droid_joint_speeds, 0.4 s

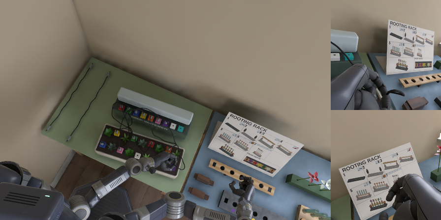R joints 49 62 37 58 24 -98 -10, 477 -619 301, 48 57 -67, 77 -64 0, 12, tips 18 28 106, 18 66 108, 6 43 74, -10 41 66, -21 39 60. L joints -88 50 73 62 -2 -28 12, 442 -342 153, -3 -81 -59, -99 10 -8, 0, tips 19 -40 105, 19 -52 107, 7 -45 63, -10 -42 56, -22 -42 51. Torso joints 626. Base. Camera 201 -271 1477, 36 7 -93, 40 -91 8

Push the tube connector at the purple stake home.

[0.00, 0.00, 0.00, 0.00, 0.00, 0.00, 0.00, 0.88, 0.000, 0.000, 0.000, 0.000, 0.000, 0.000, 0.000, 0.000, 0.000, 0.000, 0.000, 0.000, 0.000, 0.000, 0.000, -0.23, 0.18, 0.38, 0.04, -0.59, 0.32, 0.35, 1.00, -0.001, 0.001, 0.003, -0.003, 0.000, 0.003, 0.000, 0.000, 0.000, 0.000, 0.000, 0.000, 0.000, 0.000, 0.000, -0.001, 0.000, 0.000, 0.000]
